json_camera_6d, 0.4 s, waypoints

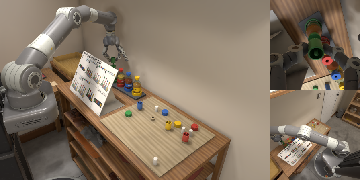R -159 -225 1562, 4 86 51, 98 -14 16, 24, tips 0 -24 175, 30 94 176, 0 24 177, -30 95 177. Base. Camera 796, 1 -86 -50
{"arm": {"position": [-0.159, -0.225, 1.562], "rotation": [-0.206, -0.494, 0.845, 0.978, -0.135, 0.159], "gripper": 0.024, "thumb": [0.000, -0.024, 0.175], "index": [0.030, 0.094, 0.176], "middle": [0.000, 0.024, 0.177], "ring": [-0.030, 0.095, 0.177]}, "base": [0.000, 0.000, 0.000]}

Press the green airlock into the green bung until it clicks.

{"arm": {"position": [-0.159, -0.217, 1.567], "rotation": [-0.197, -0.495, 0.846, 0.980, -0.131, 0.151], "gripper": 0.009, "thumb": [0.000, 0.003, 0.163], "index": [0.030, 0.095, 0.176], "middle": [0.000, -0.021, 0.154], "ring": [-0.030, 0.095, 0.177]}, "base": [0.000, 0.000, 0.000]}
